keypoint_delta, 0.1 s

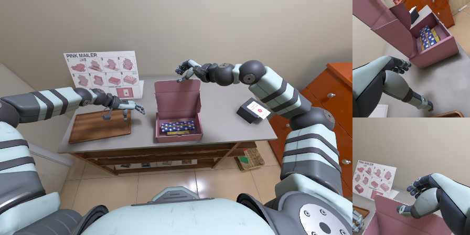R 11 358 454, -75 65 8, -6 -19 98, 37, tips 13 15 105, 18 64 105, 4 64 105, -11 64 102. L -222 574 394, 11 99 -10, -89 5 -46, 81, tips 12 11 103, 18 -89 104, 3 -89 105, -10 -90 102. Base. Head -4 56. Camera 1496, 0 83 56, 100 0 0

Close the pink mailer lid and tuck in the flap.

R501500500500499504501500495t500500500i500500500m500500500r500500500 L525509552494482462484506463t500500500i500500500m500500500r500500500 B500500500
